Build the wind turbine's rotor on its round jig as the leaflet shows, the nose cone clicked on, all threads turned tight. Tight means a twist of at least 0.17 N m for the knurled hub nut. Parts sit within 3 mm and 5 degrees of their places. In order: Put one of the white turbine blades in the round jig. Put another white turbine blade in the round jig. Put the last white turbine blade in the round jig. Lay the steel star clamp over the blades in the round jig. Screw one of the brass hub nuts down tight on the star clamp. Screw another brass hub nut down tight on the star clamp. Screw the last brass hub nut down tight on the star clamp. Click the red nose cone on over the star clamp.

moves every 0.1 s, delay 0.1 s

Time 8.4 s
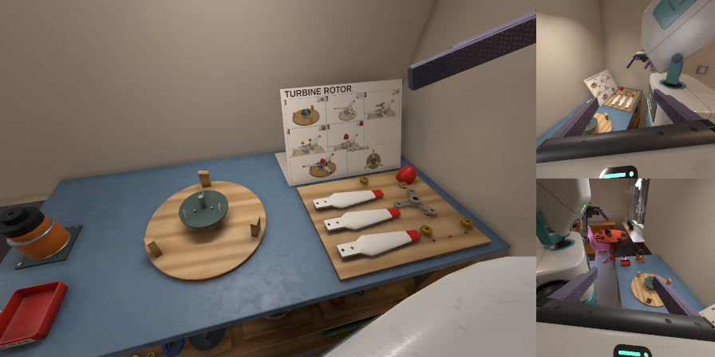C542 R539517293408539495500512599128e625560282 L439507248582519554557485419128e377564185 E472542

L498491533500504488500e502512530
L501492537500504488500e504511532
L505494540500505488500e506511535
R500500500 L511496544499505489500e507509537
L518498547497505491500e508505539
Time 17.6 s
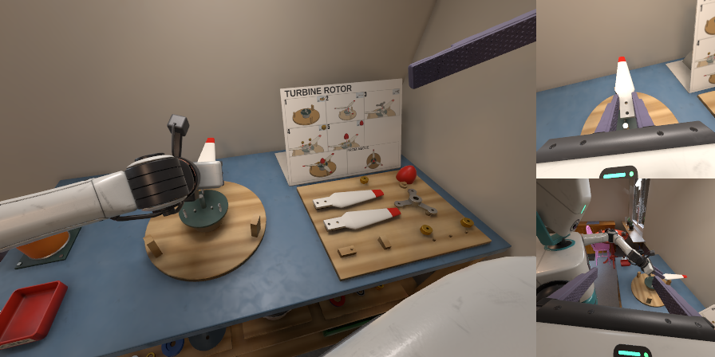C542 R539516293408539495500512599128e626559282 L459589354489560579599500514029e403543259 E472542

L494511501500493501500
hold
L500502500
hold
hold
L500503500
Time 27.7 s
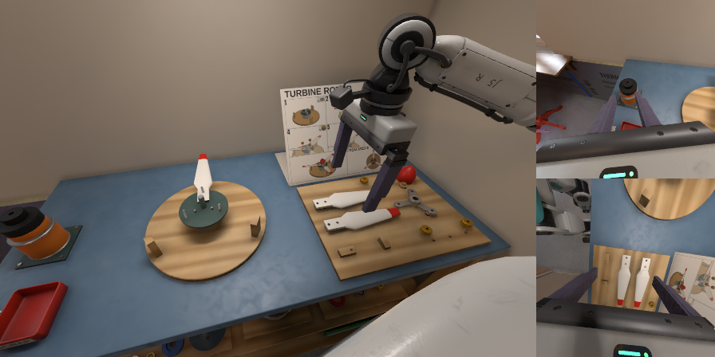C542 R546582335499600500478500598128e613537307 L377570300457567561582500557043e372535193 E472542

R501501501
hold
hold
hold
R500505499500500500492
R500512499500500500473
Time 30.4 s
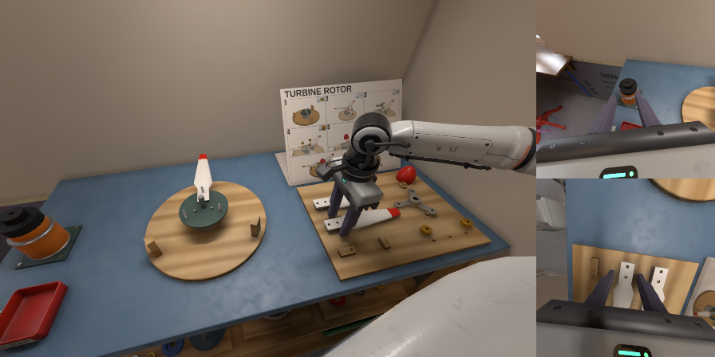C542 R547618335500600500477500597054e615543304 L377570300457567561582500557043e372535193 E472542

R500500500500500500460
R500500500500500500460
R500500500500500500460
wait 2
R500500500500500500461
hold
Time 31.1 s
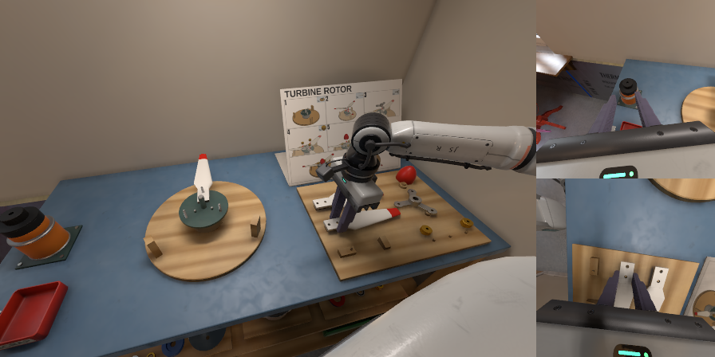C542 R547618335500600500477500597029e615543304 L377570300457567561582500557043e372535193 E472542

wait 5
R500493500
R500484500
R498471500500502500500
R494461500500505500500
R486464499500510500500e490494512
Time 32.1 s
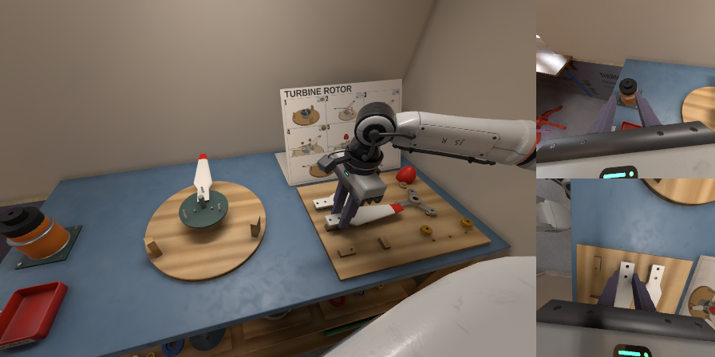C542 R546611335499600500478500598029e615542304 L377570300457567561582500557043e372535193 E472542

R479473499500515499500e484495518
R475483499499518499500
R475491499499519500500
R475495499500518500500
R475496499501518500500
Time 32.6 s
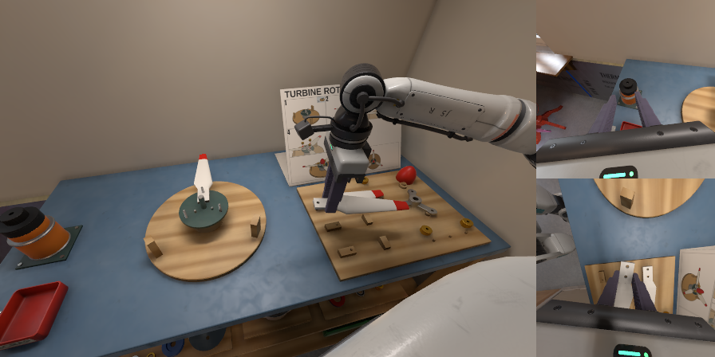C542 R536597335500600500506500600029e607541312 L377570300457567561582500557043e372535193 E472542

R475497500501518500500
R475497500500519501500
R475497499500519501500
R475497499500518500500
R475497499500518500500
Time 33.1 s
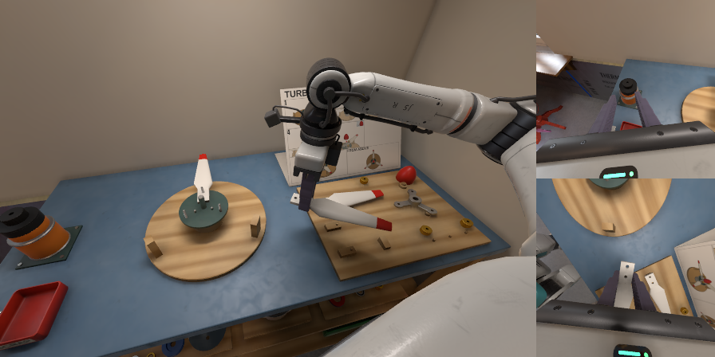C542 R522596334500600500541500591029e595541321 L377570300457567561582500557043e372535193 E472542

R475497499500519500500
R476497499500519500500e476494510
R475497499500518500500e476494509
R475496499501518501500
R476496499501518501500
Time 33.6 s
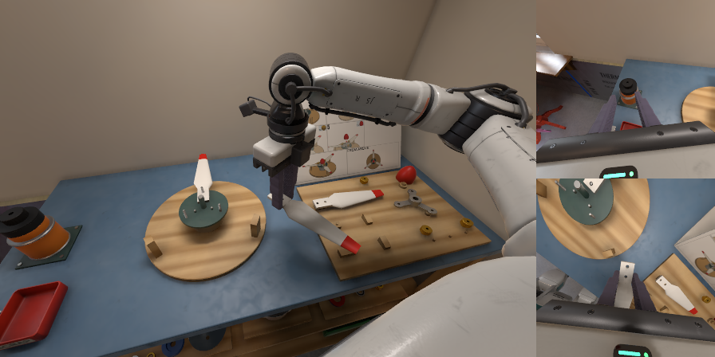C542 R508594334500600500570500571029e581540327 L377570300457567561582500557043e372535193 E472542

R476497499500518500500
R475497499500519500500
R475497499500519500500
R475497499500518501500
R475497499500518501500
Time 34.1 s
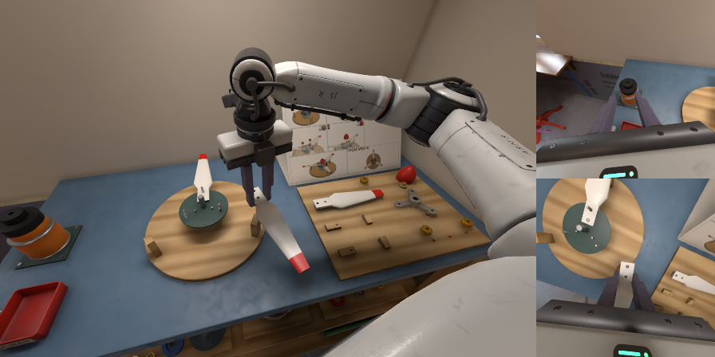C542 R494592333500600500591500542029e568539330 L377570300457567561582500557043e372535193 E472542

R475496500500519500500
R475496500500518500500
R475497499500518500500
R475497499500519500500
R475497499501518501500
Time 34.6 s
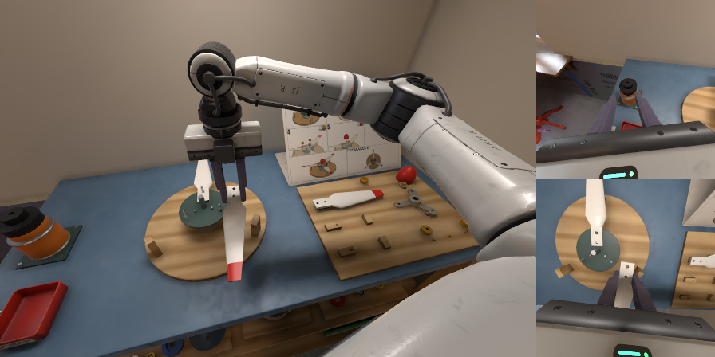C542 R480590333500600500600500508029e554537331 L377570300457567561582500557043e372535193 E472542

R475498499501518501500
R476498499500518500500
R476499499500518500500
R475500499500519501500
R475501499500519501500
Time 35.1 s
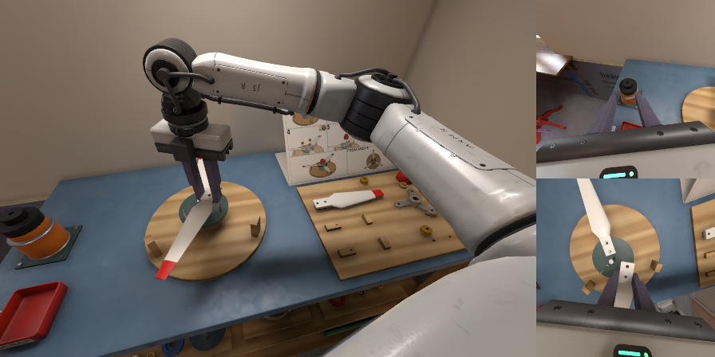C542 R467589333500600500596500473029e540536329 L377570300457567561582500557043e372535193 E472542

R475502499500518500500
R476503499500518500500
R477504499501518500500
R483508500501517501500
R489512500500515501500
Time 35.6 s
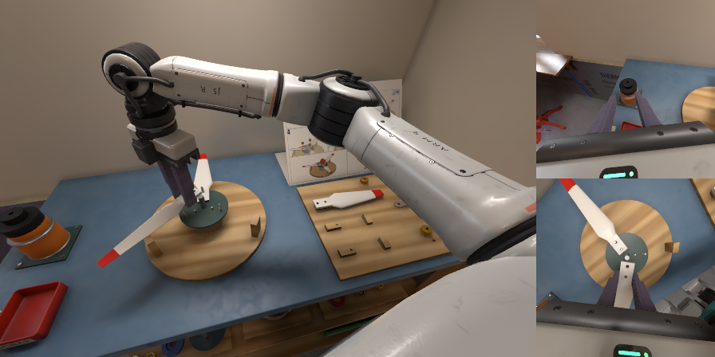C542 R453591332501600500581500441029e527535325 L377570300457567561582500557043e372535193 E472542

R496512500500511501500
R499508500500507500500
hold
hold
R500500500
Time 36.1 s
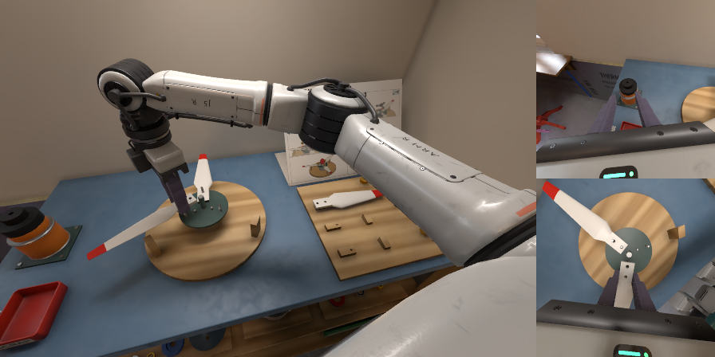C542 R450595332500600500568500427029e524538324 L377570300457567561582500557043e372535193 E472542

hold
R500501500
R500503500
R501506500
R501508500
R500508500
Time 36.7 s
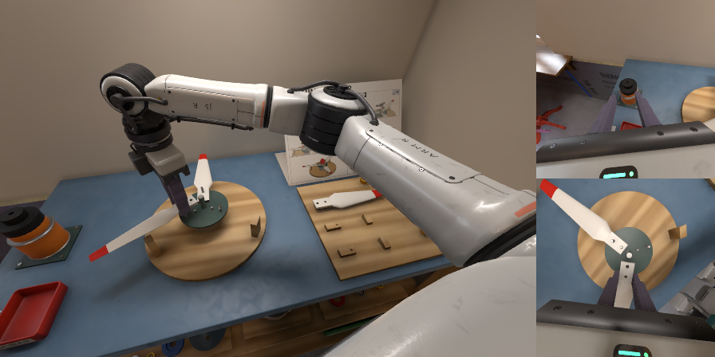C542 R450597332500600500569500427029e525538324 L377570300457567561582500557043e372535193 E472542

R500509500
R500510499
R500512500
R500513500
R500511500
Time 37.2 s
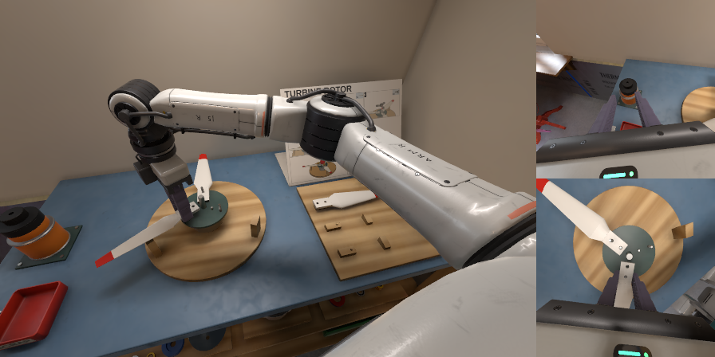C542 R450603332500600500569500427029e525541324 L377570300457567561582500557043e372535193 E472542

R500509500
R500505500
hold
R500501500
hold
R500501500499500500514
hold
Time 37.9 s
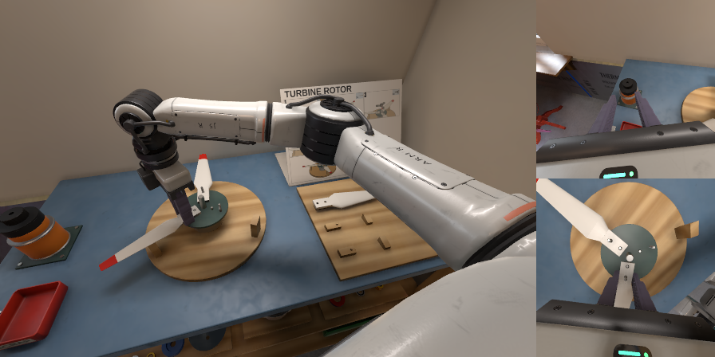C542 R450606332500600500569500427029e525543324 L377570300457567561582500557043e372535193 E472542

hold
hold
hold
hold
R500500500
R500494500
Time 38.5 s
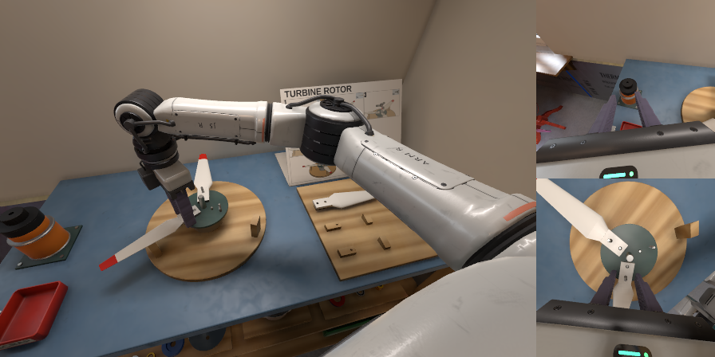C542 R450606332500600499569500427043e525543324 L377570300457567561582500557043e372535193 E472542

R500485500
R502472501501498500500
R507463502502496499500
R515468504502490498500
R522479506503485497500
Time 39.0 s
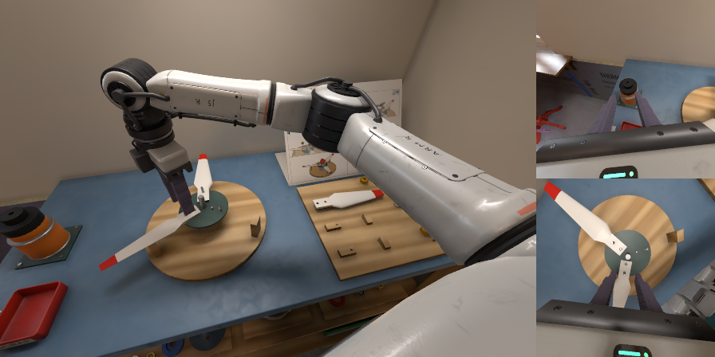C542 R453593333501600501572500431043e526537325 L377570300457567561582500557043e372535193 E472542

R525490507504483496500
R525498507505482496503
R525501508505482497500
R524502508505483497500
R524502508505483498500
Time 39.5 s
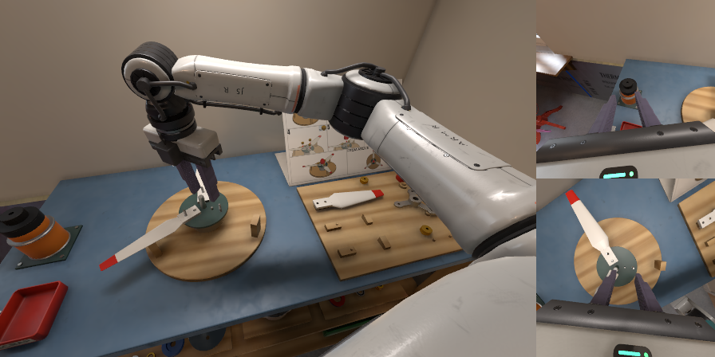C542 R466590337505599511591501458046e536534328 L377570300457567561582500557043e372535193 E472542

R524502507505483498500
R524502507505483498500
R523502508505482498500
R523502508505483499500
R523502507505483500503
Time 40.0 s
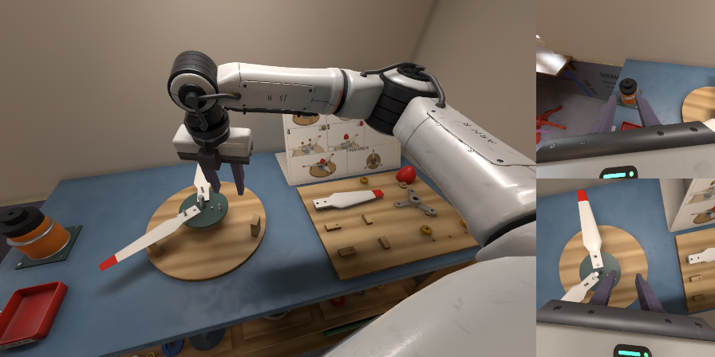C542 R479591341502597523600500491046e551534331 L377570300457567561582500557043e372535193 E472542

R523503507505483500500
R523503507506483500500
R523502507506483500500
R522501507505483501500
R522501507505482501500
